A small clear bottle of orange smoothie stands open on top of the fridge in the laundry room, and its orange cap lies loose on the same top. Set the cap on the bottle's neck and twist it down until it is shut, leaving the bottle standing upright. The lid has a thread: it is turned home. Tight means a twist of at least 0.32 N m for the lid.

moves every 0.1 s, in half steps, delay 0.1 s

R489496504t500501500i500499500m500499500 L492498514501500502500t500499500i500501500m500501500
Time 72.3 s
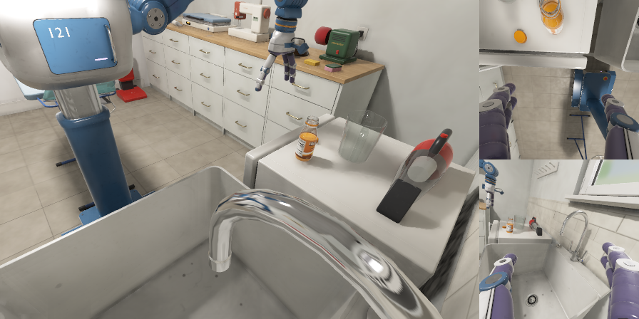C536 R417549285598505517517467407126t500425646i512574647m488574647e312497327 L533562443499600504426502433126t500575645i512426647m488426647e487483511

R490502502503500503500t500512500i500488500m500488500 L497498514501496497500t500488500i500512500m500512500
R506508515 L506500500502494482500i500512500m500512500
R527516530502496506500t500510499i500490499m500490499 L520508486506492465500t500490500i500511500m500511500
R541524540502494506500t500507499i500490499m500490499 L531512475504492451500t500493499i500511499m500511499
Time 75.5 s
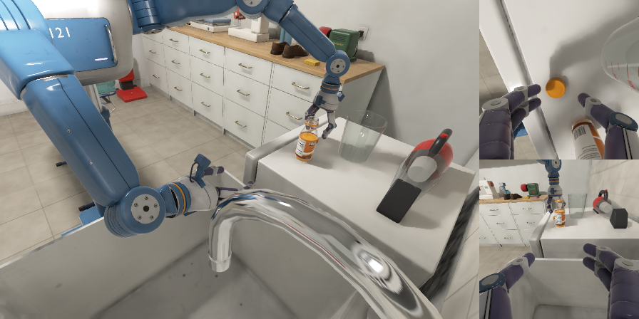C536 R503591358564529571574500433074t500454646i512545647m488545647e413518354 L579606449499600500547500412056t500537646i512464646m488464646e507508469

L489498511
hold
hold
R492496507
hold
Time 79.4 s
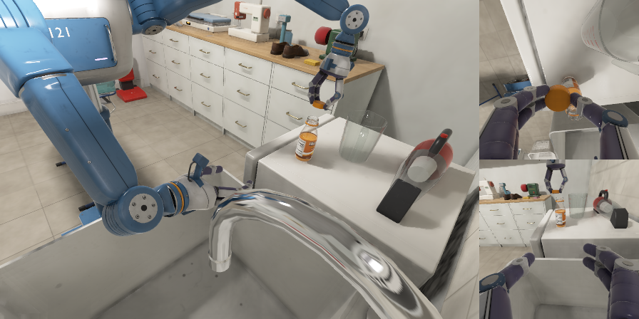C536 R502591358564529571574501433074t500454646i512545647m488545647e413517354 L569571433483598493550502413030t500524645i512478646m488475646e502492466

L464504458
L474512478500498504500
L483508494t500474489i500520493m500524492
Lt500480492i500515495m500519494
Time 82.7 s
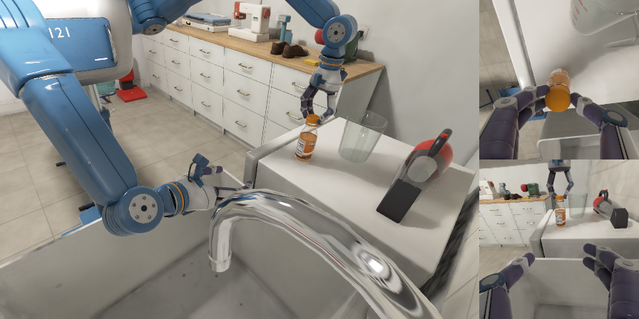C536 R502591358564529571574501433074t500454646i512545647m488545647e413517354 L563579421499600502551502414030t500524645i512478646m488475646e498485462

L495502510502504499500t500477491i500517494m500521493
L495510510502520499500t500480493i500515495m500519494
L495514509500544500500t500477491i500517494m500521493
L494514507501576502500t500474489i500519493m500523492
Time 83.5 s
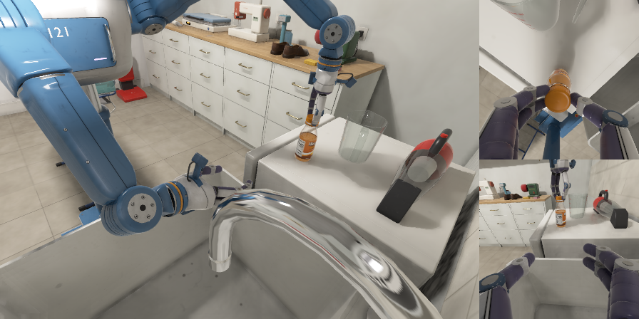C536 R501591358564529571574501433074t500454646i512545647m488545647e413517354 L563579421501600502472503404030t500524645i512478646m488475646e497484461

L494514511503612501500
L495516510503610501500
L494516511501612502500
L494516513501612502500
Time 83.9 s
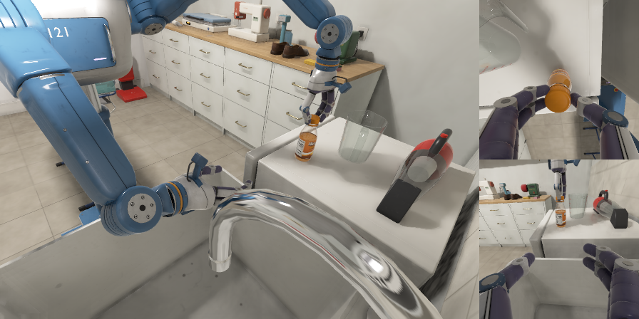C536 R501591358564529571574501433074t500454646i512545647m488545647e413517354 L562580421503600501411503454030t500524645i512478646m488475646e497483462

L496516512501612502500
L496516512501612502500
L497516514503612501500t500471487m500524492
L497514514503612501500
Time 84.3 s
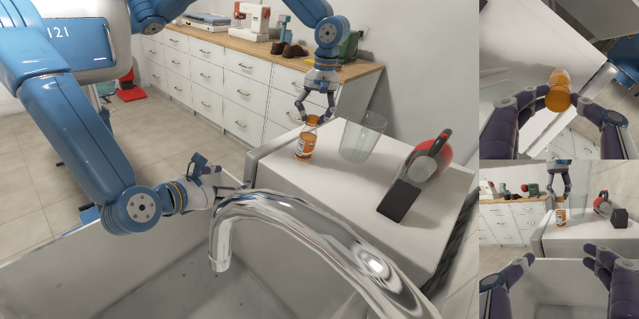C536 R501591358564529571574500433074t500454646i512545647m488545647e413517354 L562580421503600499406503533030t500524645i512478646m488475646e497483464

L499514513501612502500
L499516513501612504500
L499516513503612501500
L500514511503612501500
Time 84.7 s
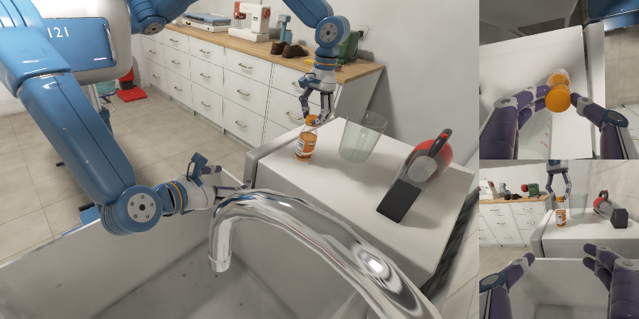C536 R501591358564529571574500433074t500454646i512545647m488545647e413517354 L562580422501600498459503591030t500523645i512478646m488475646e497483466

L500514511501612502500
L502516510501612502500
L502516510503594501500
L499514509503554501500
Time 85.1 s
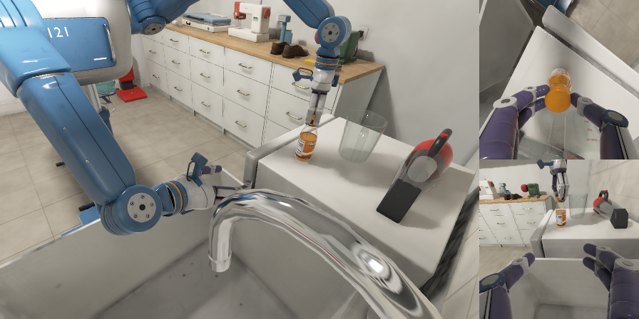C536 R501591358564529571574500433074t500454646i512545647m488545647e413517354 L562580422500600497536502593030t500523645i512478646m488475646e498484465

hold
L499514509501502502500
hold
hold
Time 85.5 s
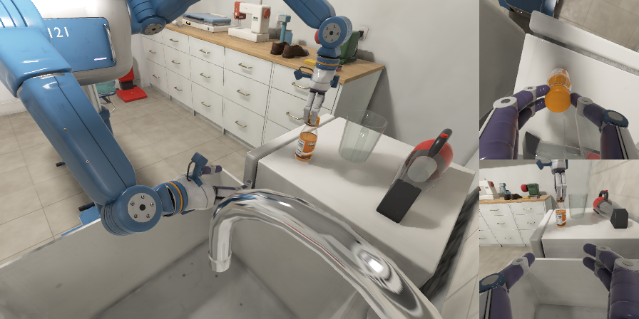C536 R501591358564529571574500433074t500454646i512545647m488545647e413517354 L562580422499600498550502586030t500523645i512478646m488475646e498484465

R500498511 L493496505
R504500516 L488480498
R511502522 L477466485
R510500526 L460456470t500474489i500520493m500523492
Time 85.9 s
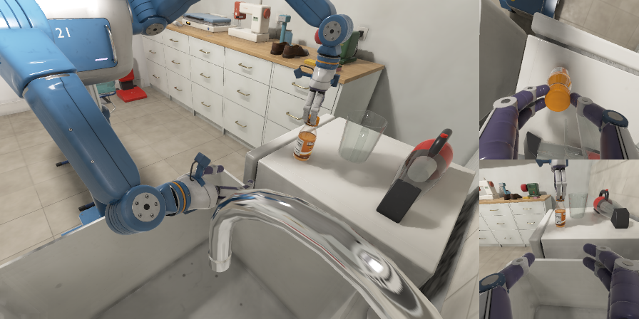C536 R503592359564529571574501433074t500454646i512545647m488545647e413517354 L561578421499600498550502586030t500523645i512478646m488475646e497483465

R508500527 L442458452t500475489i500519493m500522492
R509502529 L430464437t500474489i500520493m500523492
R511504528 L429474429t500471487i500522492m500525491
R513504527 L431482428499500503500
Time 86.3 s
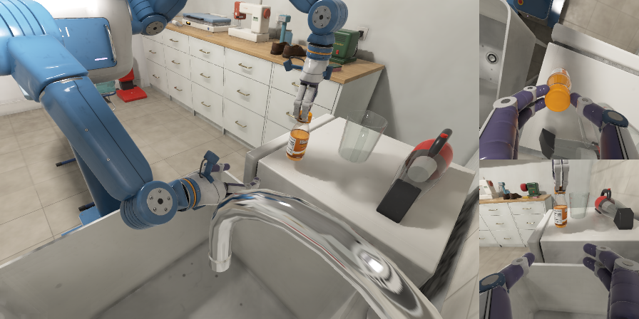C536 R507593364564529571574501433074t500454646i512545647m488545647e415521357 L548570407499600499550502586030t500523645i512478646m488475646e489473457

R510504526 L429488429
R506502526 L427490430
R500500522 L426490428
R497500519 L425492424
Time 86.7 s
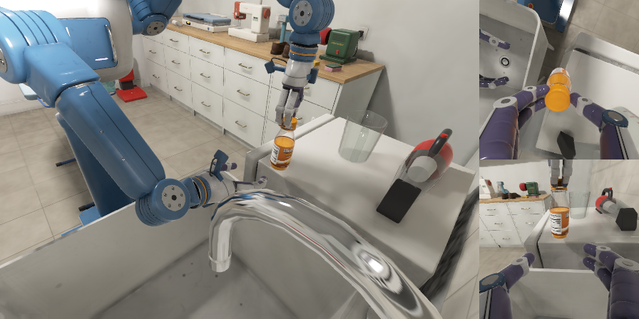C536 R511595367564529571574500433074t500454646i512545647m488545647e416523359 L535569393498600499551502586030t500523645i512478646m488475646e482469448

R492498514 L429496429
L436498435
L444498445
L452496454496500501500
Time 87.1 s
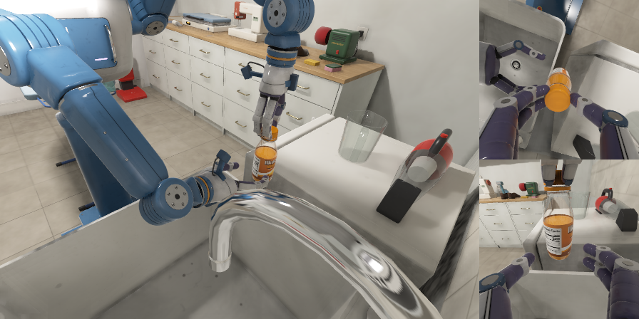C536 R512595367564529571574500433074t500454646i512545647m488545647e417524359 L521568378499600499550502586030t500523645i512478646m488475646e471467435

L465496466
L474496478
L485498489
hold
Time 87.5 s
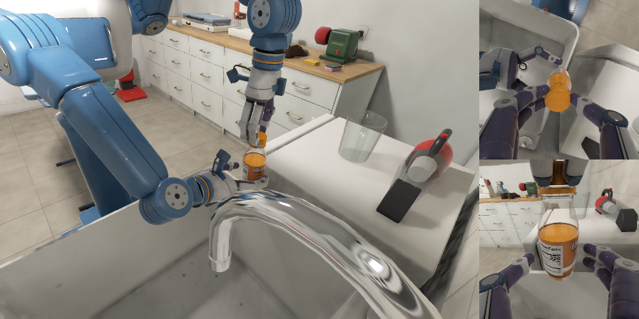C536 R512595367564529571574500433074t500454646i512545647m488545647e417524359 L515568371498600498550503586030t500523645i512478646m488475646e465468428

hold
hold
R490500517t500505500i500495500m500495500
R491500521
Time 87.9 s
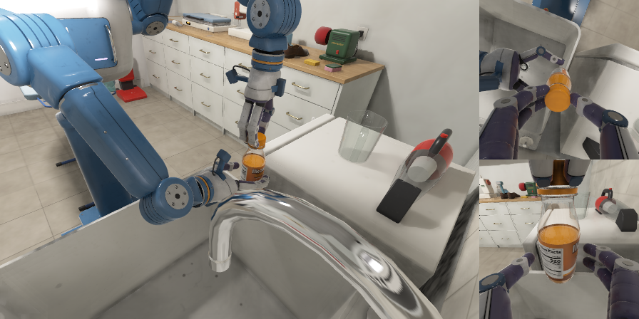C536 R512595367564529571574500433073t500454646i512545647m488545647e417524359 L515569371498600498550503586030t500523645i512478646m488475646e465468428

R491498521i500495500m500495500
R490498519t500505500i500495500m500495500
R490498517t500505500i500495500m500495500
R487498516t500505500i500495500m500495500
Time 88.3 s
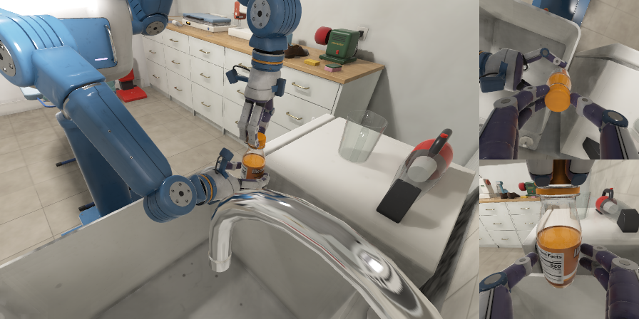C536 R513595369564529571574500433061t500460646i512538647m488538647e417525360 L515569371498600498550503586030t500523645i512478646m488475646e465468428

R486498514t500505500i500495500m500495500
Rt500505500i500495500m500495500
Rt500505500i500495500m500495500
Rt500501500i500499500m500499500
Rt500513497i500491498m500491498 L497496503500502500500
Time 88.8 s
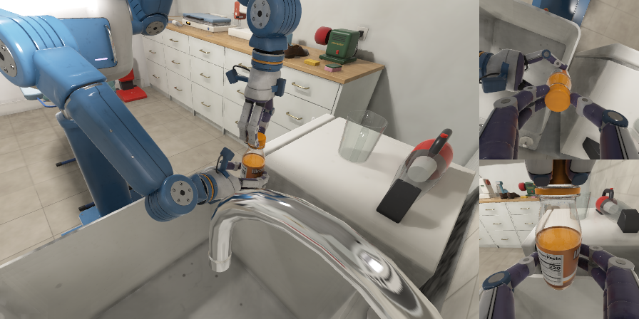C536 R514595369564529571574500433051t500465646i512534647m488533647e417525361 L515569371498600498550503586030t500523645i512478646m488475646e465468428

Rt500525493i500482496m500482496 L497496503500516500500
Rt500533488i500475493m500475493 L499496503500530500500
Rt500531488 L499496503500538500500
Rt500532488i500474493m500474493 L497496503499538498500
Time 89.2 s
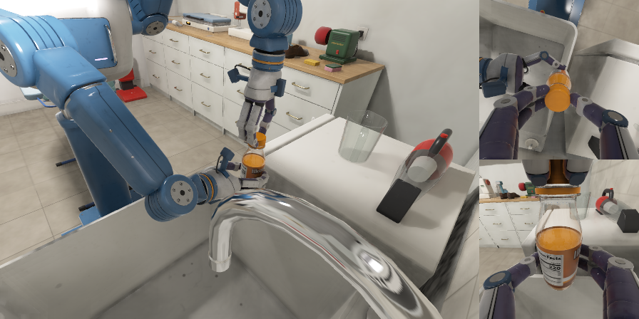C536 R514595369564529571574500433048t500467645i512533646m488532646e417525361 L515568371497600498560503580030t500523645i512478646m488475646e465468428

L497496503499538498500
R484498513503498503500 L497496503500538500500
R482500514 L497498503500540500500
L497500503500540500500
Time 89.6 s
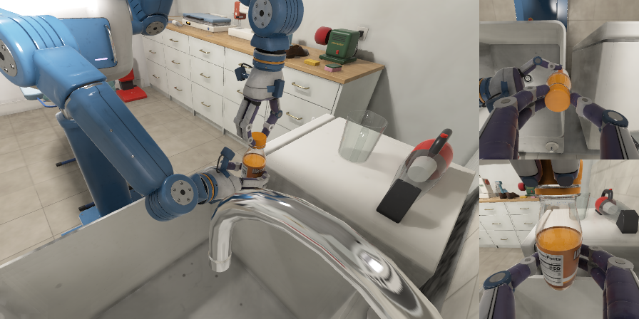C536 R514594369564529571574499433047t500468645i512532646m488532646e417525361 L515568371497600498579503561030t500523645i512478646m488475646e466468428

L495500504500540500500
L495500504500538500500
L495502504500530500500
L493504505500522500500i500524490
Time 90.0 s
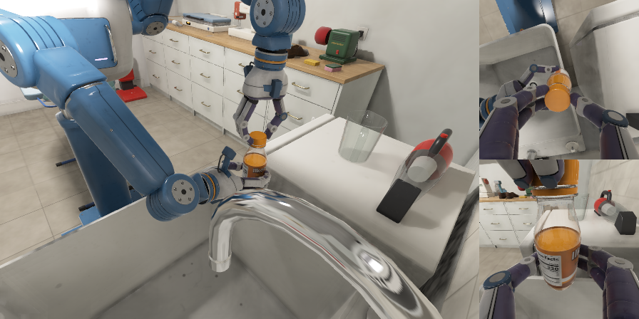C536 R515594369565529570574498432047t500467646i512531646m488531646e417525361 L516568370497600499592503538030t500523645i512477646m488475646e466469428

L493504505500518500500
L493504505503516501500
R484498513501500502500i500477494m500477494 L495498504500496500500
hold
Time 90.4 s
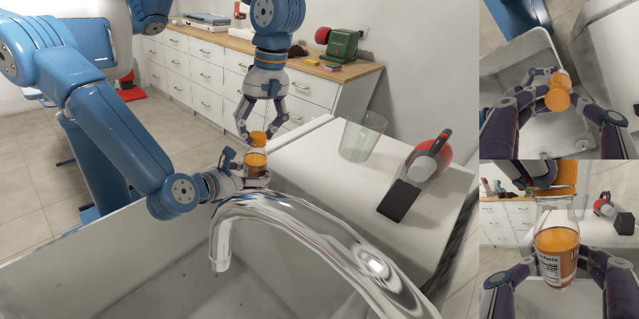C536 R515593368566529570573497432047t500466646i512531646m488531646e417525361 L516568370497600500596503527030t500524645i512477646m488475646e466469427

hold
hold
L493504505
Rt500520495i500487498m500487498 L493504505
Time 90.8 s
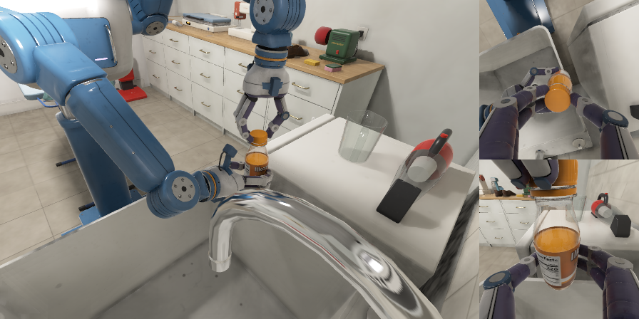C536 R516593368567529568572494431047t500466646i512531646m488531646e418524361 L516567370498600499595502531030t500524645i512477646m488475646e465468428

Rt500502500i500499500m500499500
Rt500498500i500502500m500502500
Rt500497500i500504500m500504500
Rt500496499i500506500m500506500
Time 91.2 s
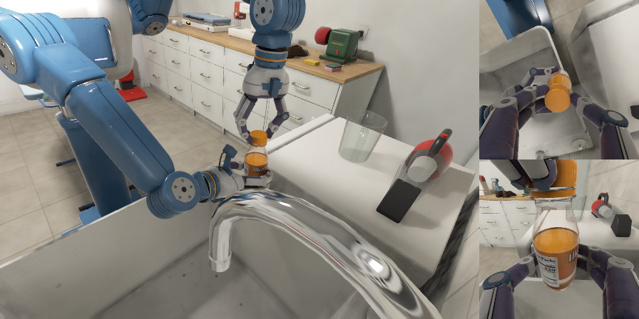C536 R516593368567529569573495432051t500463646i512532646m488531646e417524361 L516567371498600499595502531030t500523645i512478646m488475646e465468428

Rm500505500
hold
Rt500501500i500502501
R478500511t500491500i500511501m500511501
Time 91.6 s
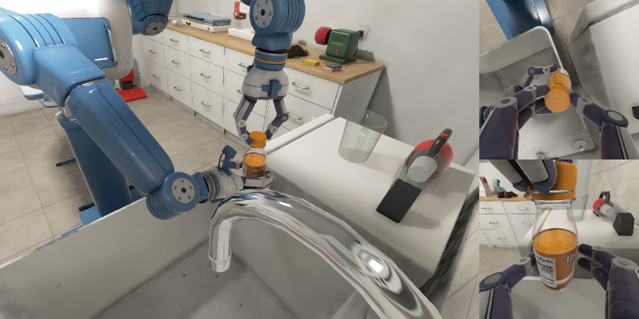C536 R515593368566529569573497432060t500460645i512537646m488537646e417525361 L516568371497600499595503531030t500523645i512478646m488475646e466469428

R473500502
R466496490m500509500 L501496508
R457492478 L509496518500498500500
R453488473503500501500 L521496531
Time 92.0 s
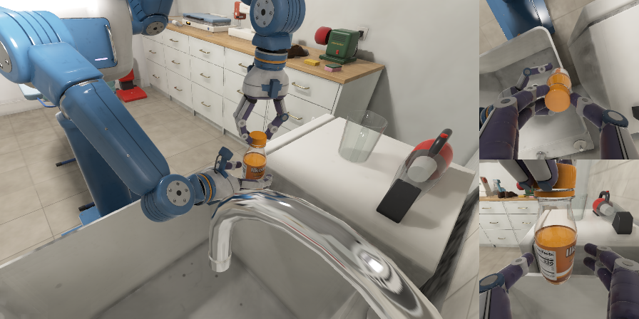C536 R513593366566529569573497432078t500452646i512547647m488546647e417523359 L516568371497600499595503531030t500523645i512478646m488475646e466469428

R456484475 L532496543500496500500
R462482485 L546498557500494500500
R474482493500498500500 L558498570499494498500
R481484501 L566498579499494498500
